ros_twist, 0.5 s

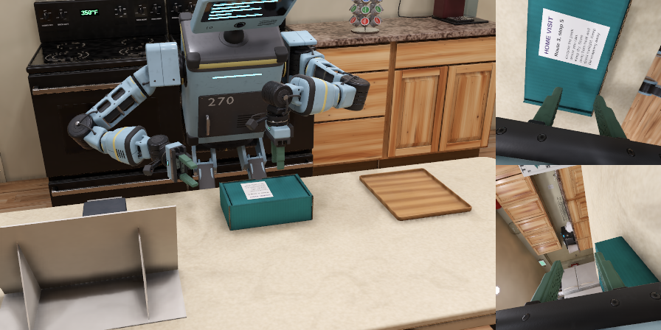R 520 -205 874, 91 40 -8, -9 -1 -100, 50. L 527 52 890, 3 0 -100, -100 -1 -3, 50. Base. Camera 2013 -328 1559, -90 17 -40, 20 98 -3

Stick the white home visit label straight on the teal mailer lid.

right_twist: {linear: {x: 0.000, y: 0.000, z: 0.000}, angular: {x: 0.00, y: 0.00, z: 0.00}}
right_gripper: {position: 0.050}
left_twist: {linear: {x: 0.012, y: 0.208, z: 0.045}, angular: {x: 0.00, y: 0.00, z: 0.00}}
left_gripper: {position: 0.050}
cmd_vel: {linear: {x: 0.000, y: 0.000}, angular: {z: 0.000}}
